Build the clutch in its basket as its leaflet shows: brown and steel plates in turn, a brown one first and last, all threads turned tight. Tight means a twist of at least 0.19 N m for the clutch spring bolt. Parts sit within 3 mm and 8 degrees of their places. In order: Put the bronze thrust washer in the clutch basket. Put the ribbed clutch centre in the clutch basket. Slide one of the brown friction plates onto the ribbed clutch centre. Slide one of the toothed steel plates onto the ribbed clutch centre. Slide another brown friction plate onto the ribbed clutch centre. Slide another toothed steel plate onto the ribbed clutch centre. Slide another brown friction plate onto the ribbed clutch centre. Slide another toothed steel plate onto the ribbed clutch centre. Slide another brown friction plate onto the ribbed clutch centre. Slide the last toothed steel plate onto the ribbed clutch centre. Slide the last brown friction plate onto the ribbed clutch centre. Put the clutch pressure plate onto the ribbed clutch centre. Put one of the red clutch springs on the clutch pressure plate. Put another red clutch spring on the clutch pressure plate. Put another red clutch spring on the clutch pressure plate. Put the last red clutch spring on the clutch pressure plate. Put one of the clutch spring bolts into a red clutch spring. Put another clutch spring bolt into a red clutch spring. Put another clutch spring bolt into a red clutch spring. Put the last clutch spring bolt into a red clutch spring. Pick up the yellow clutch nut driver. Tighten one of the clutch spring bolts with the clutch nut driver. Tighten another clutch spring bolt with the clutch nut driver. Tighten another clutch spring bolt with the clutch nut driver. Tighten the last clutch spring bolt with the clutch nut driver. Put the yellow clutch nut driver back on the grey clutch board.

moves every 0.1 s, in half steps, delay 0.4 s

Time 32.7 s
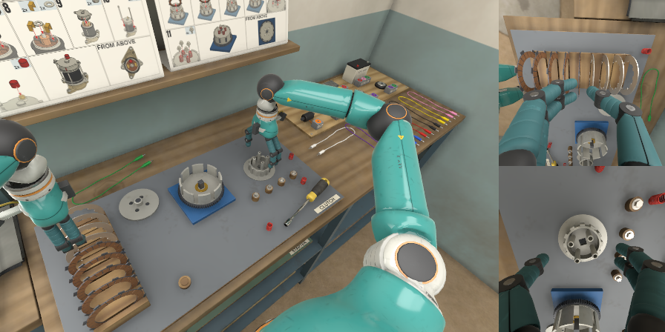C546 R520649409500600500568500426100t500441645i512558647m488558647e587590378 L422626318500600500440500580014t500516645i512485647m488485647e415568243

R504534502499502502500
R502536501t500499500i500497500m500497500
R500530500500500500500t500507500i500492500m500492500
R500522500t500501500i500498500m500498500
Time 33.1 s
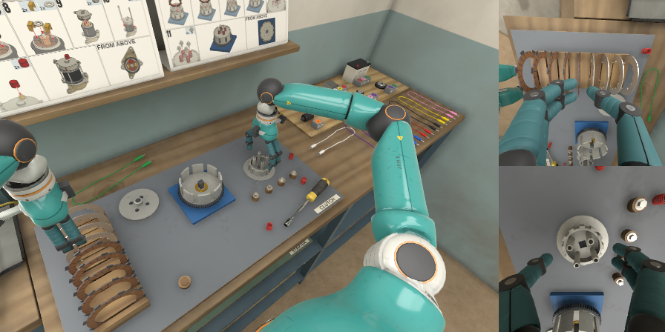C546 R520653409500600500567500426089t500447645i512553647m488553647e588591378 L422626318500600500440500580014t500516645i512485647m488485647e415568243

R500512500i500502500m500502500
hold
hold
Ri500501500
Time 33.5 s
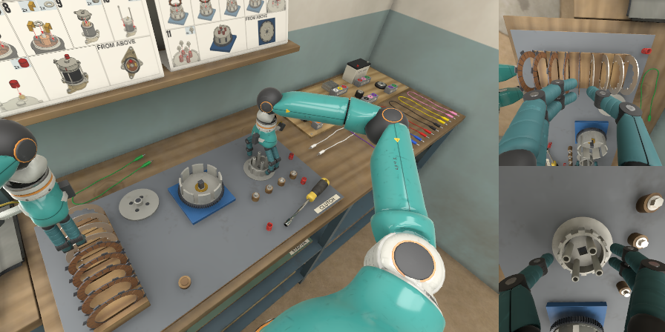C546 R520660409500600500567500426081t500450645i512548647m488547646e588594379 L422626318500600500440500580014t500516645i512485647m488485647e415568243

hold
Rt500506500i500495500m500495500
hold
Ri500495500m500495500
Ri500495500m500495500
Ri500495500m500495500
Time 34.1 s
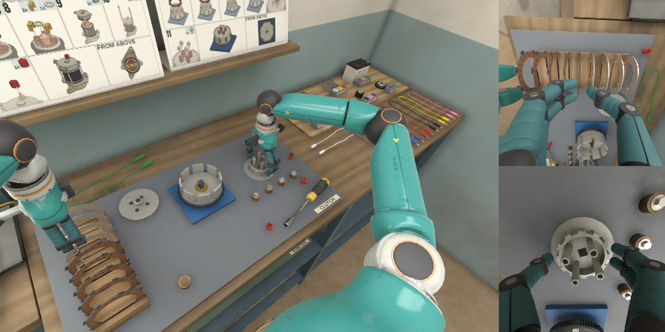C546 R520661409500600500567500426086t500448645i512551647m488550647e588594379 L422626318500600500440500580014t500516645i512485647m488485647e415568243

Rt500501500i500495500m500495500
Rt500498500i500500501m500500501
Rt500503500i500498500m500498500
Rt500508500i500495500m500494500
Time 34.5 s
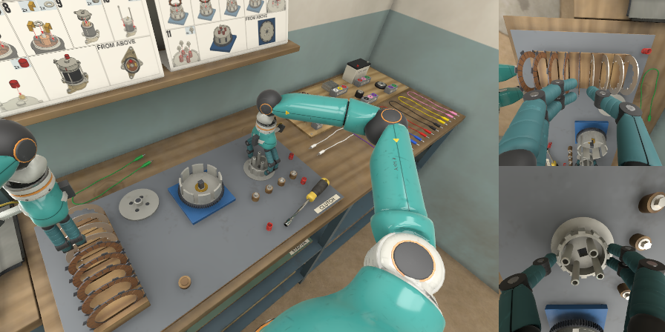C546 R520661409500600500567500426074t500454645i512545647m488544646e588594379 L422626318500600500440500580014t500516645i512485647m488485647e415568243

Rt500512499i500491499m500491499
hold
Rt500512499i500489499m500490499
R500498500m500490499
R500496500
R496484498m500490499
R488464492500502500500
R472446480500506500500
R451432467500512500500
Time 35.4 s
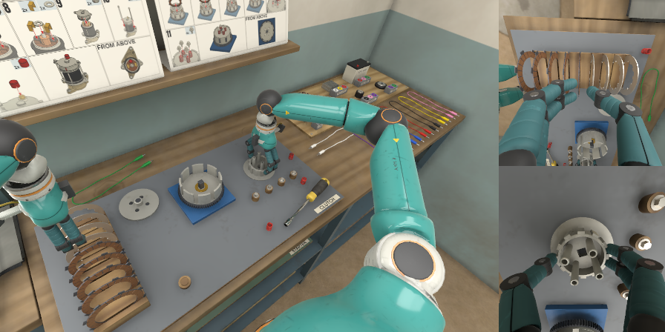C546 R520661409500600500567500426070t500455645i512542647m488542647e588594379 L422626318500600500440500580014t500516645i512485647m488485647e415568243

R438428457500514500500
R434428452500516500500e448464494
R428438450500516500500
R422454445500516500500
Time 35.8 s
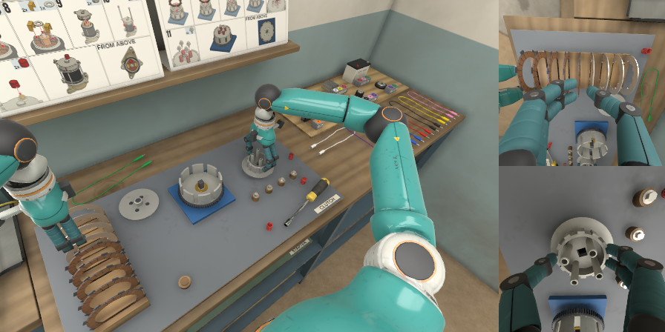C546 R518654407500600500565500424070t500455645i512542647m488542647e586592379 L422626318500600500440500580014t500516645i512485647m488485647e415568243

R417474440500516500500
R414486439500514500500
R414492439500514500500
R419496441500514500500
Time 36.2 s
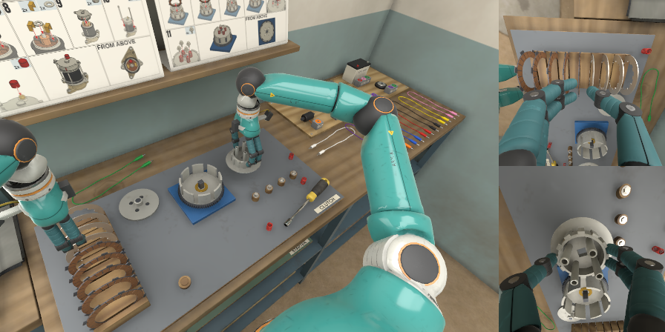C546 R503640397500600500556500417070t500455645i512542647m488542647e575586378 L422626318500600500440500580014t500516645i512485647m488485647e415568243

R436500453502512501500
R462504472502508501500
R483504488e485496493
Re497494497
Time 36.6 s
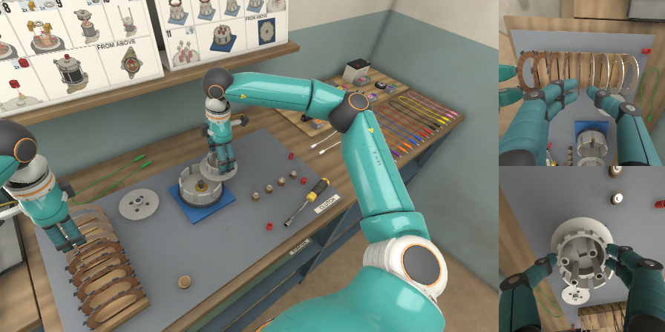C546 R485636384501600500546499411070t500455645i512542647m488542647e559583375 L422626318500600500440500580014t500516645i512485647m488485647e415568243

hold
R500498500
hold
hold
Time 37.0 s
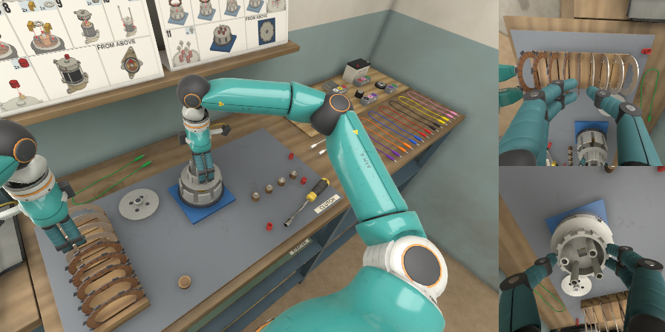C546 R475637377500600500541500409070t500455645i512542647m488542647e550583372 L422626318500600500440500580014t500516645i512485647m488485647e415568243

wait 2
R500500500
R501502498
R499506497500498500500
R499508497
R500508500
R500508500
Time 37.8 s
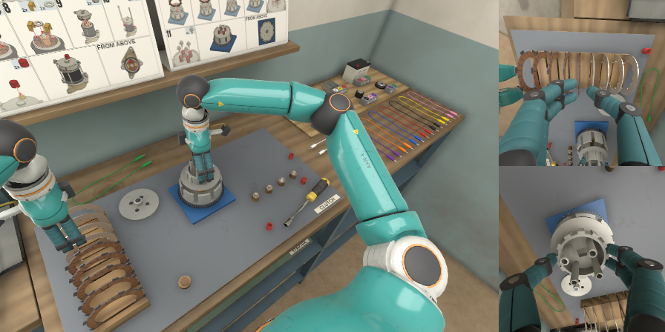C546 R475637377500600500541500409070t500455645i512542647m488542647e550583372 L422626318500600500440500580014t500516645i512485647m488485647e415568243

R500510500
R501510498
R501508498
R500508500
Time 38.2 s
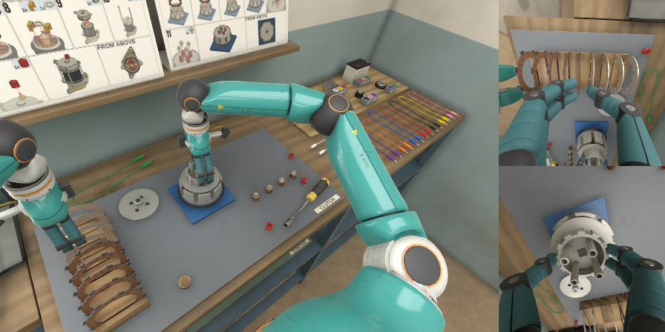C546 R475639377500600500542500409070t500455645i512542647m488542647e550584372 L422626318500600500440500580014t500516645i512485647m488485647e415568243

R500510500
R500510500
R500508500
R500508500
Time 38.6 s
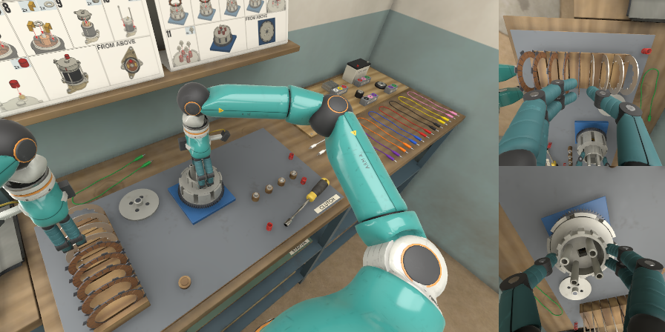C546 R475641376500600500542500409070t500455645i512542647m488542647e550585373 L422626318500600500440500580014t500516645i512485647m488485647e415568243

R500510500
R500510500
R500508500
R501508498
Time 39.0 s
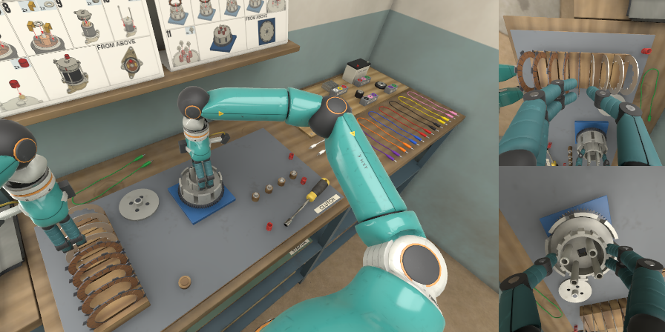C546 R475644377500600500542500409070t500455645i512542647m488542647e550586373 L422626318500600500440500580014t500516645i512485647m488485647e415568243

R501508498
R500508500
R500508500
R500506500
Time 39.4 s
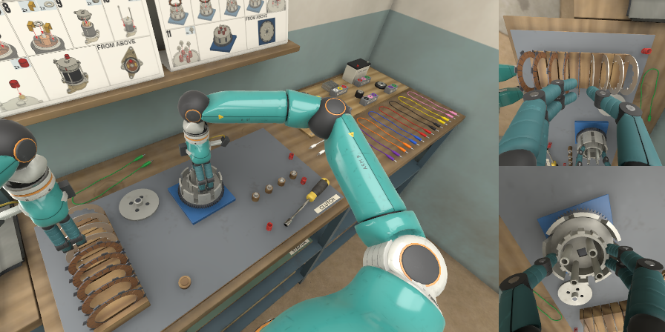C546 R475646377500600500542500409070t500455645i512542647m488542647e550587374 L422626318500600500440500580014t500516645i512485647m488485647e415568243

hold
hold
hold
R501500498t500506500i500495500m500495500
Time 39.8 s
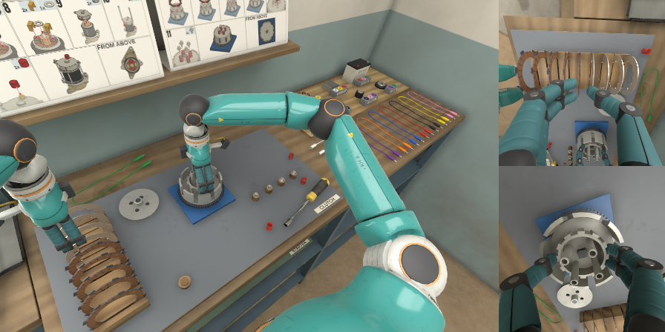C546 R475648377500600500542500409070t500455645i512542647m488542647e550588374 L422626318500600500440500580014t500516645i512485647m488485647e415568243

Rt500499500i500499500m500499500
Rt500499500i500502500m500502500
Rt500498500i500503500m500503500
Ri500502500
hold
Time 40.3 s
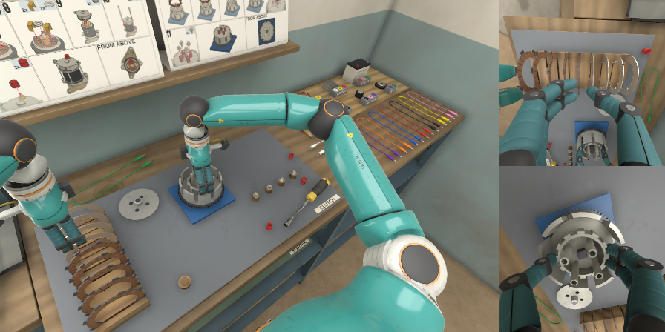C546 R475649377500600500542500409070t500454645i512542647m488542647e550588374 L422626318500600500440500580014t500516645i512485647m488485647e415568243

R500496500m500504500
R500490500t500498500
R500478500m500504500
R500466500t500498500m500503500
R500460500t500500499i500501500
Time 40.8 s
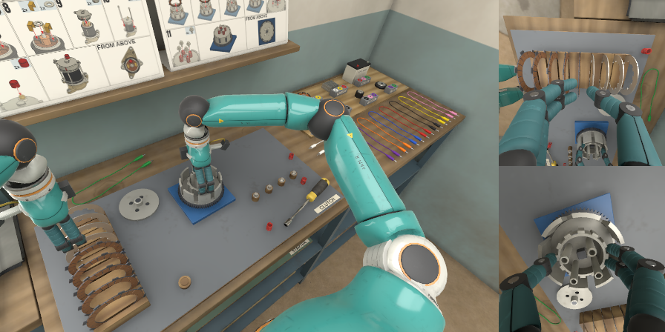C546 R475649376500600500542500409072t500454646i512544647m488541647e550588374 L422626318500600500440500580014t500516645i512485647m488485647e415568243

R499454502t500501500
R499458502
R500468500
R500482500
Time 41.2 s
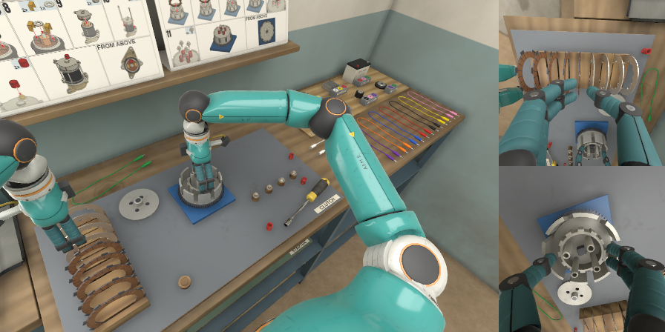C546 R475645376500600500542500409076t500452646i512544647m488545647e550586373 L422626318500600500440500580014t500516645i512485647m488485647e415568243

hold
hold
hold
R527496503500498500500t500492500i500510500m500509500
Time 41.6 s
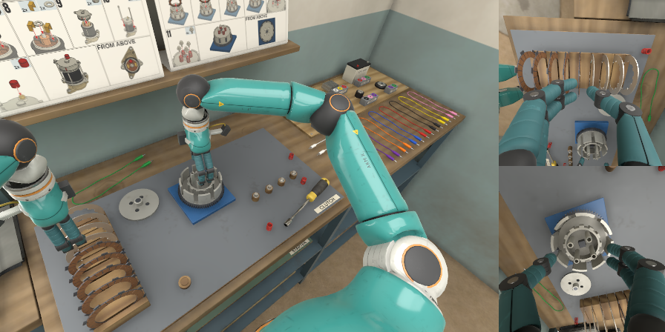C546 R475636377500600500542500409076t500453645i512545647m488546647e550583372 L422626318500600500440500580014t500516645i512485647m488485647e415568243

R556492508500494500500t500483500i500518500m500517500
R578488511499492502500t500475500i500523500m500523500 L500498500
R592488511498492499500t500482500m500516500e591490513
R595488513498492499500i500512499m500512499e593490507
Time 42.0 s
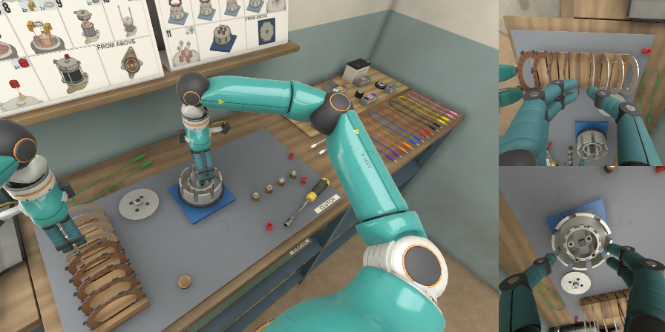C546 R476635377500600500542500409076t500453646i512545647m488546647e550583372 L422626318500600500440500580014t500516645i512485647m488485647e415568243

R595486513500490500500t500495499
R598486512500490500500
R598486512498490499500t500498500i500501500
R595488513498490499500
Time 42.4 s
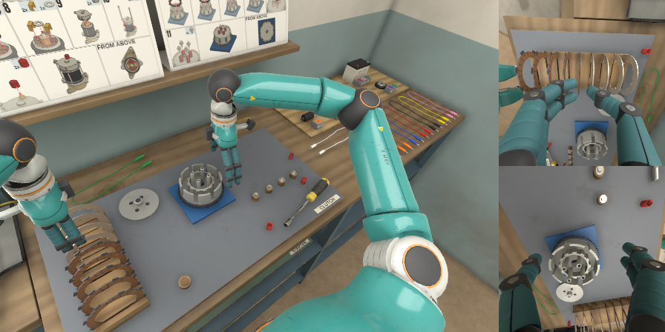C546 R493633379500600500547500412124t500428646i512569647m488569647e565581375 L422626318500600500440500580014t500516645i512485647m488485647e415568243

R593488514498490499500
R594486512499490497500
R587488511501492498500
R568490509500494500500
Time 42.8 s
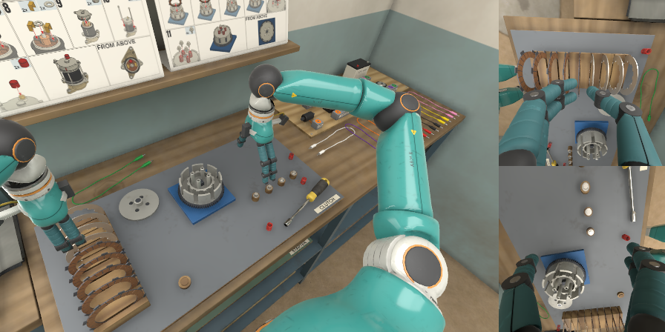C546 R515630382499600500554500416126t500425645i512574646m488574646e586581375 L422626318500600500440500580014t500516645i512485647m488485647e415568243

R545494507498496499500
R521498503
R504500500
hold
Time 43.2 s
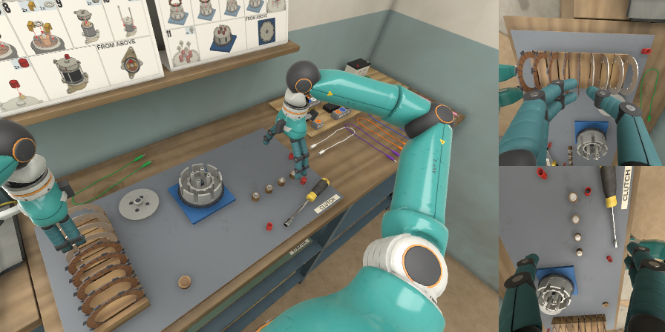C546 R534627385499600500559501419126t500425646i512574646m488574646e605583371 L422626318500600500440500580014t500516645i512485647m488485647e415568243

hold
L504510502
L507522503498498499500
L509530504
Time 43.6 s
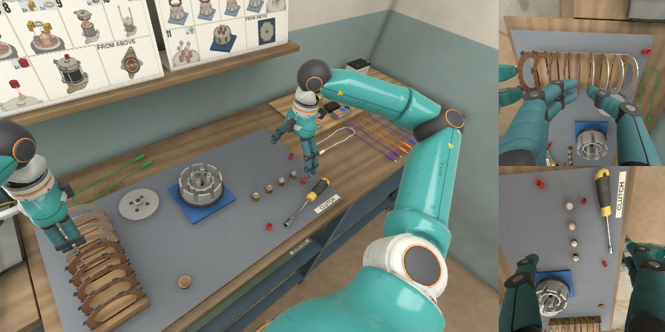C546 R538627385500600499560500420126t500425646i512574646m488574646e610584369 L422626318500600500440500580014t500516645i512485647m488485647e415568243

L512534503500498500500
L508536501
L504534502
L502532501
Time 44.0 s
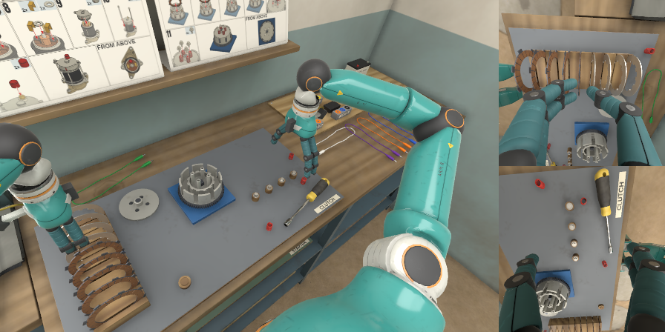C546 R538627385500600499560500420126t500425646i512574646m488574646e609584369 L423629319500600500439501579014t500516645i512485647m488485647e415569244

L502530501
L500522500
L500514500
hold
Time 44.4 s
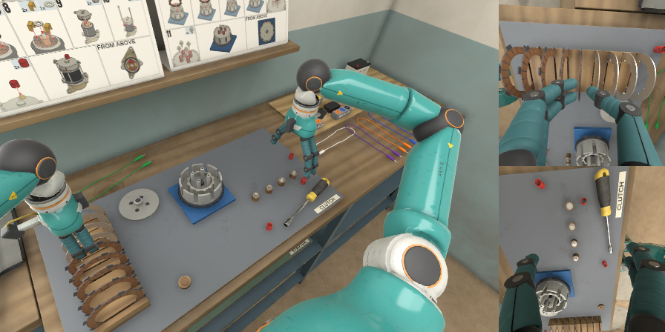C546 R538627385500600499560500420126t500425646i512574646m488574646e609584369 L424637319500600500439500579014t500516645i512485647m488485647e414571245

L500502500
hold
hold
Lt500496500i500505500m500505500
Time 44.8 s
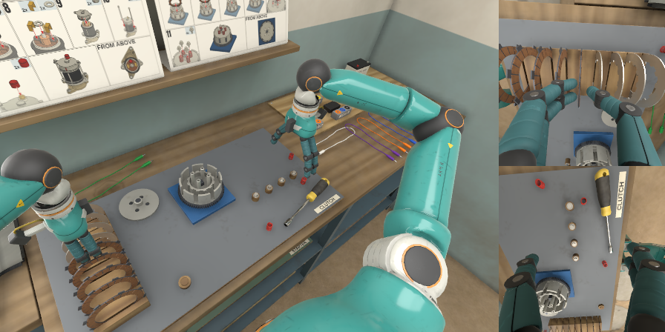C546 R538627385500600499560500420126t500425646i512574646m488574646e609584369 L424641319500600500439500579014t500516645i512485647m488485647e413573245

L501500498
Lt500496500i500505500m500505500
L501500498t500496500i500505500m500505500
L501500498499498502500t500496500i500505500m500505500
L501498498t500496500i500506500m500505500
L501488498500500500500t500499499i500502499m500502499
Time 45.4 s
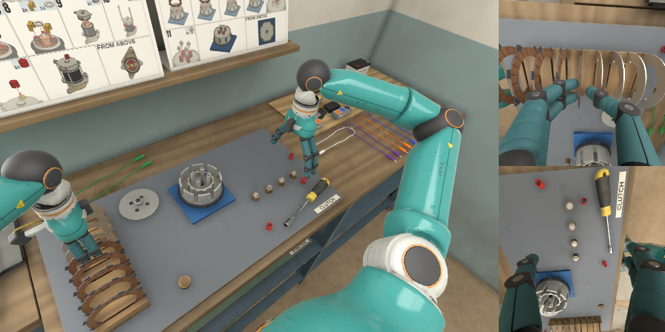C546 R538627385500600499560500420126t500425646i512574646m488574646e609584369 L425641319500600500439500579008t500513645i512488647m488488647e413573245

L501474498t500496498i500503498m500503498
L501460498t500492496i500505497m500505497e509482495
L502452501t500491496i500506497m500506497
L502460501
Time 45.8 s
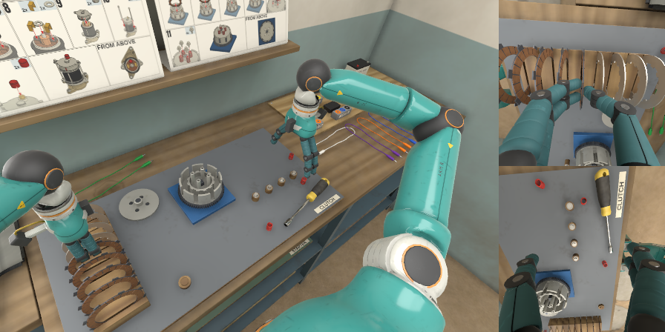C546 R538627385500600499560500420126t500425646i512574646m488574646e609584369 L425641319500600500438500578001t500510646i512492647m488492647e413573245

L500474500
L498488499
hold
hold
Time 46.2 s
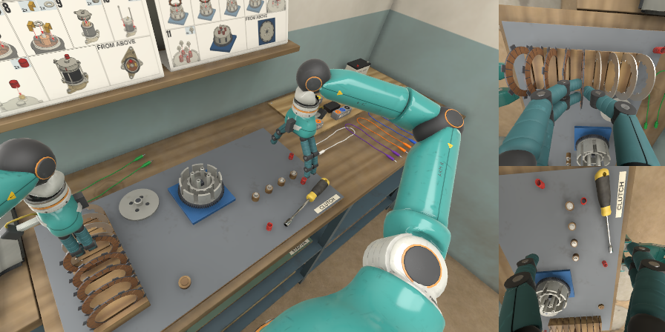C546 R538627385500600499560500420126t500425646i512574646m488574646e609584369 L425633318500600500438500579000t500509645i512493647m488493646e414570244

L513474510
L524448520
L533428528e517484530
L539422531500502500500
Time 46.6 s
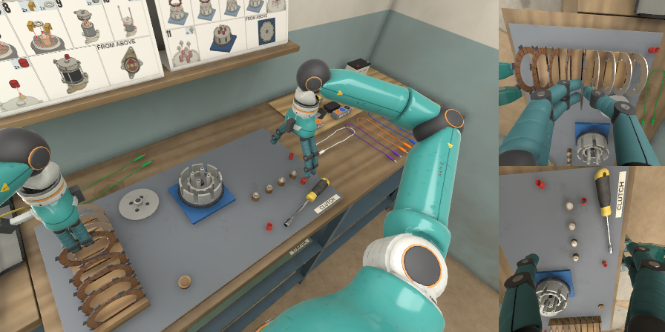C546 R538627385500600499560500420126t500425646i512574646m488574646e609584369 L425630318500600500438500579000t500509645i512493646m488493646e415569244

L537434530504510500500
R497500501 L531454529512520499500
R480496495498500505500 L523478528519530498500
R459494488493500510500 L519496526523540497500
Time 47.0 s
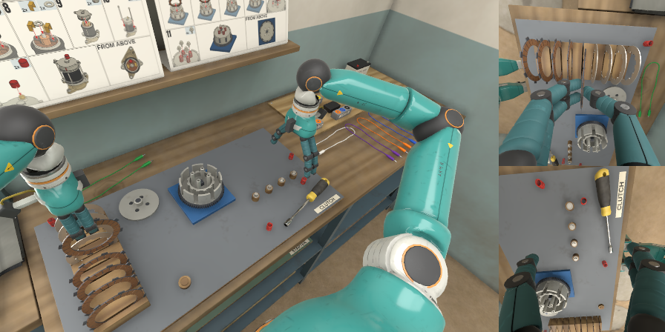C546 R538627385500600499560500420126t500425646i512574646m488574646e609584369 L429620322500600500438500579000t500509645i512493646m488493646e417566248

R434490481488500517500e469490510 L515506524526544496500
R416486477484500521500e459488512 L515506524527544495500
R409484474482500525500e457492513 L515506524526544496500
R407486473482498525500 L515506524528544497500
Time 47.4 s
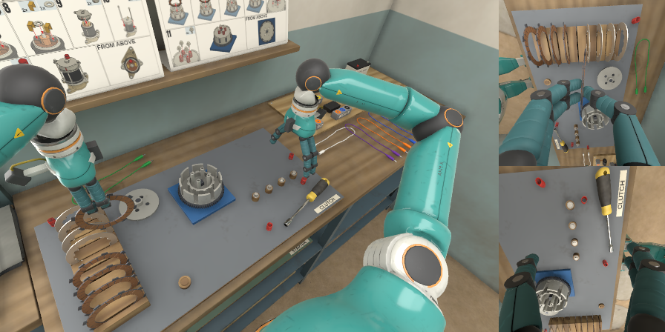C546 R536626385498600499560500420126t500425646i512574646m488574646e609584369 L436610329501600508450494586000t500509645i512493646m488493646e420564251

R407486473482498525500 L515506524526544496500
R404486474482500525500 L514506526526544496500
R404486474481500527500 L516506527526544496500
R407488473482500525500 L515506524526544496500
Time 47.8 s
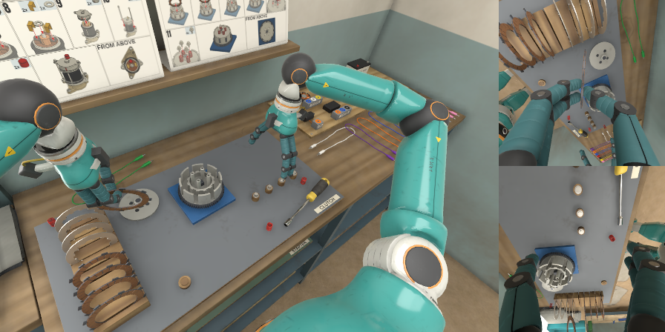C546 R519624379484598488560500420126t500425646i512574646m488574646e600582372 L440611334509596525480477595000t500509645i512493646m488493646e417568248

R407488473482500525500e452506509 L515506524526544496500e487526499
R405486472482500525500 L514506526527544495500e489526504
R407486473482500525500 L514506526527544495500
R412488476483500523500 L514506526526544496500
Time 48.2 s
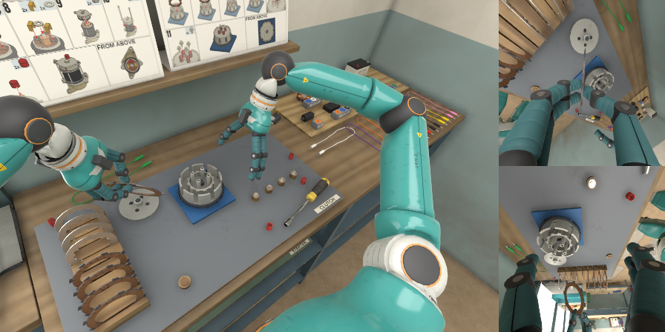C546 R498620373467591474561500421126t500425646i512574646m488574646e589583375 L444612340522590538511459591000t500509645i512493646m488493646e413574247

R433492483487500518500 L514508526525544498500
R455494488492500514500 L514506526526542496500
R478496495 L512504521520532496500
L507502514513522499500
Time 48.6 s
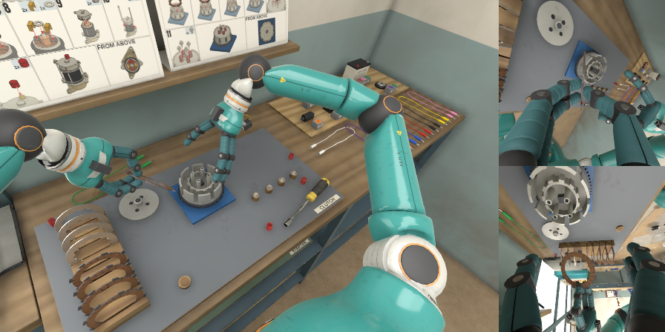C546 R477617367452579462562500421126t500425646i512574646m488574646e578585377 L448613346539581545537442572000t500509645i512493646m488493646e410580248

L506502507
L502502501503502499500
hold
hold
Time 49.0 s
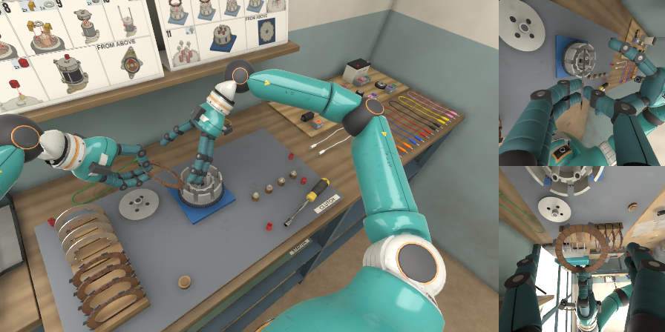C546 R466615364445571457562500421126t500425646i512574646m488574646e571588378 L451614352554572544553431548000t500509645i512493646m488493646e409587253

R494506495t500504500i500495500m500495500
R487512490499502502500t500505500
R482518485i500496500m500496500
R481522485498500499500t500502501i500498501m500498501
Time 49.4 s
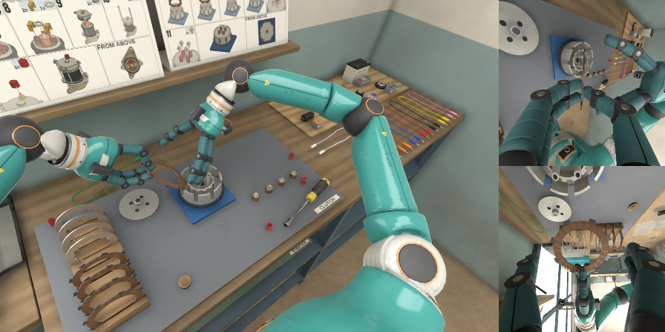C546 R466615364444571457562501421126t500425646i512574646m488574646e571588378 L452614352556570544556429543000t500509645i512493646m488493646e409589254

R479522484t500509503i500492502m500492502
R481520485t500502501i500498501m500498501
R483514488t500507501i500494501m500494501
R490508493t500511501i500491501m500491501 L500498500
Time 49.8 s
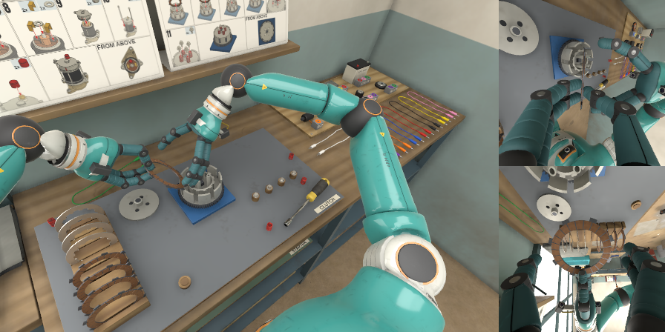C546 R464617362443571457561501421122t500429646i512569647m488569647e570589378 L452614352556570544556429543000t500509645i512493646m488493646e409589253

Rt500498499i500501499m500501499
R499502497t500493497i500507498m500507498
Rt500492497i500508498m500509498
R500500500t500496498i500505499m500505499
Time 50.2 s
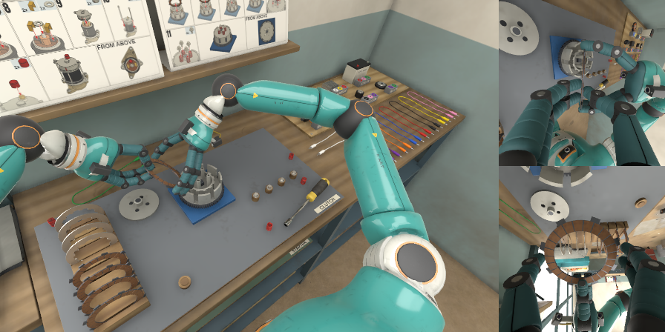C546 R460622359444571456561500421113t500434648i512564648m488564648e566590378 L452614352556570544556429543000t500509645i512493646m488493646e409589253

Rt500506500i500496500m500496500
Rt500509500m500495500
Ri500495500
Rt500500501i500495500m500496500
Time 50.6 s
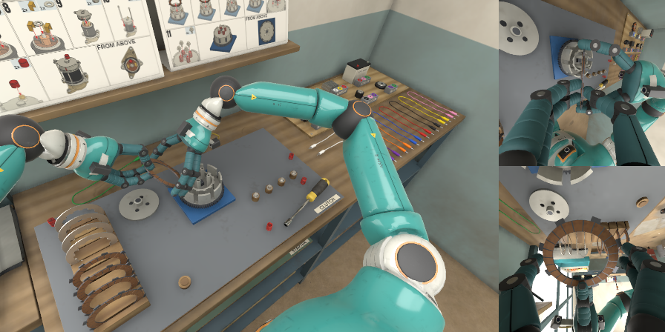C546 R459622358444571457561500421119t500431646i512567647m488567647e566590378 L452614352556570544555429543000t500509645i512493646m488493646e409589253

Rt500497501i500501500m500496500
Ri500501500m500496500
Rt500499500m500496500
Rm500496500
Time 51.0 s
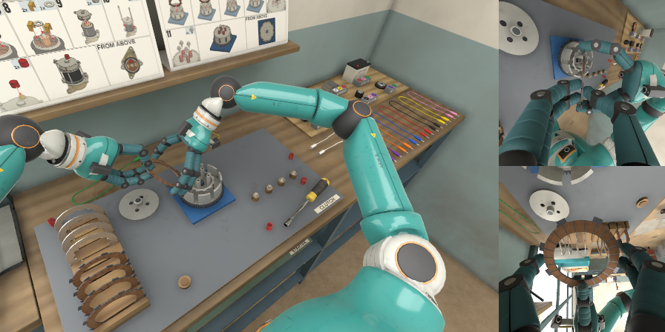C546 R459622358444571457561500421110t500437645i512564647m488563647e566590378 L452614352556570544556429543000t500509645i512493646m488493646e409589254

Rm500495500
Rt500503500i500499500m500499500
Rt500505501i500497501m500498501
hold
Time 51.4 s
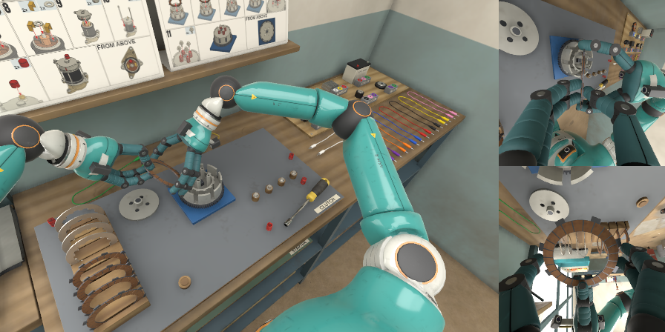C546 R459622358444571457561500421111t500434646i512564647m488559647e566590378 L452614352556570544556429543000t500509645i512493646m488493646e409589254

Ri500497501m500496501
Rt500503500i500498500
hold
Lt500494497i500505498m500504498
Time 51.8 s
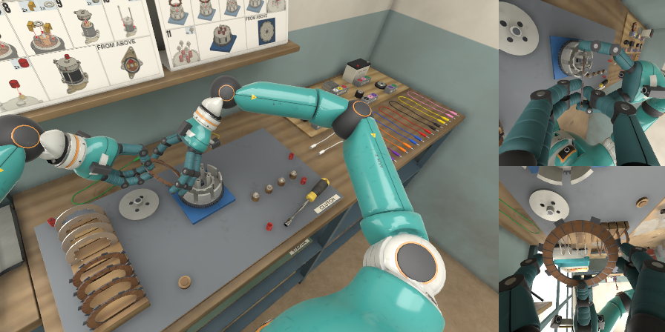C546 R459622358444571457561500421109t500435646i512563647m488558647e566590378 L452614352556570544555429543000t500509645i512493646m488493646e409589254

Rm500495500 Lt500498499i500502499m500501499
Lt500501500i500499500m500499500
Lt500502500i500498500m500498500
Lt500503500i500497500m500497500
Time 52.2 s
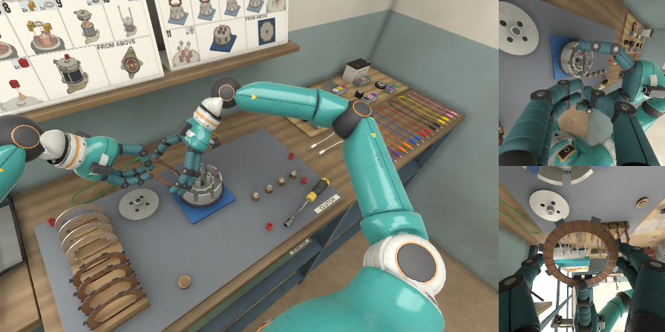C546 R459622358444571457561500421107t500436646i512561647m488558647e566590378 L452614352556570544556429543000t500509645i512493646m488493646e409589253

Lt500504500i500496500m500496500
Lt500505500i500494500m500495500
Lt500503500m500496500
Lm500497500
hold
L498498499
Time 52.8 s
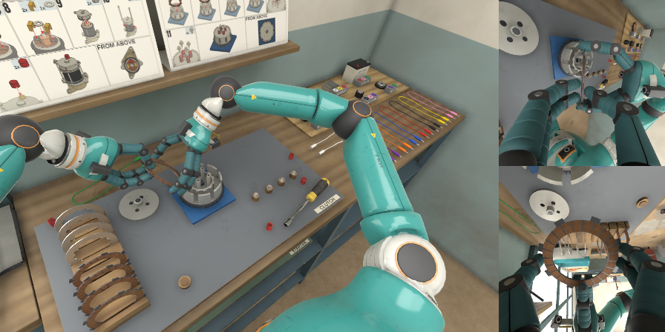C546 R459622358444571457561500421107t500436645i512561647m488558647e566590378 L452614352556570544555429543006t500513645i512490647m488490646e409589253

L491488491
R502500501500502500500 L481478483497498501500
R505502504502504496500 L471482476490486502500
R508504510507506490500 L467492472484472501500
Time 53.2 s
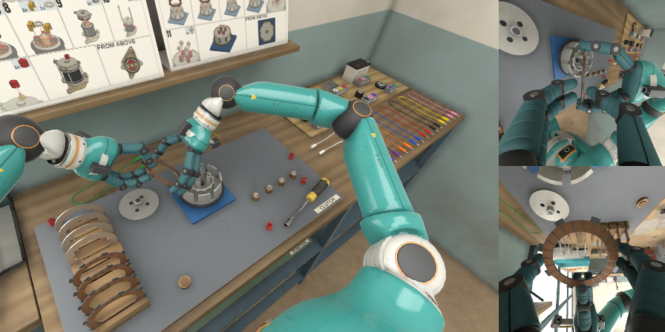C546 R459622358444571457561500421107t500436645i512561647m488558647e566590378 L452614352556570544555429543013t500515645i512485647m488485646e409589253

R521510523514512474500 L465508466475458502500
R532516532521520459500 L466520465468446503500e504466467
R537520539525524450500 L467524467465442504500e508464473
R539522544527526446500 L466524469467442505500
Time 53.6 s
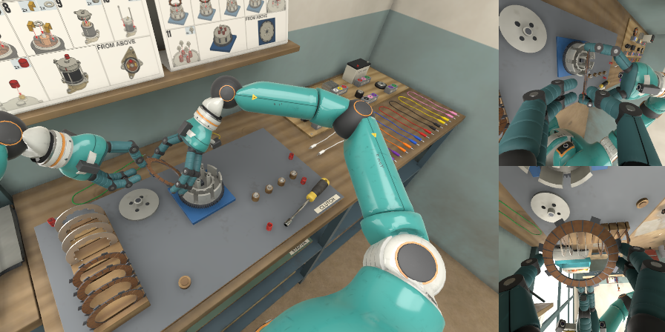C546 R460623359445572458560499420107t500436645i512561647m488558647e566590378 L447611349552573545553432550013t500515645i512485647m488485646e409587251

R539522544527526446500 L464526468464442506500
R536524541528524449500e447466472 L466526469465442504500
R529530533523520460500e455480478 L468526470465442504500
R519538522514514474500e470498489 L466526469465442504500
